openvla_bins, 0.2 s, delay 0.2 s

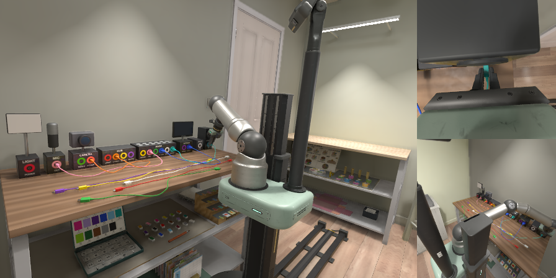R 16 34 1638, -35 82 45, 71 -8 70, 11. Base. Camera 364, 6 -98 -17

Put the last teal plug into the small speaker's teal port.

128 128 128 128 128 128 48 128 128 128
